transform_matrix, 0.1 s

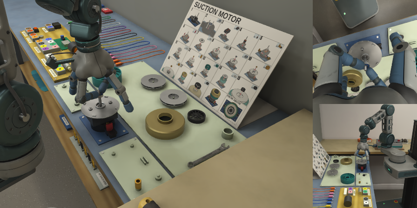R 375 -68 900, 6 0 -100, 95 31 6, 12, tips 0 -14 126, 97 0 155, 0 17 130, -97 0 156. Base. Camera 22 -642 1349, 58 57 -58, 71 -71 1
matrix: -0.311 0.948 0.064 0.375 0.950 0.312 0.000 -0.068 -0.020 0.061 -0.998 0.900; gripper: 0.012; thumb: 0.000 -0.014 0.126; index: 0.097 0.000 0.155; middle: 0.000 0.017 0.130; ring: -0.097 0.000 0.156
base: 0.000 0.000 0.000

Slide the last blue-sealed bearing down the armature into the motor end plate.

matrix: -0.310 0.949 0.061 0.375 0.951 0.311 -0.001 -0.068 -0.020 0.058 -0.998 0.901; gripper: 0.000; thumb: 0.000 -0.008 0.123; middle: 0.000 0.003 0.115; ring: -0.098 0.000 0.155
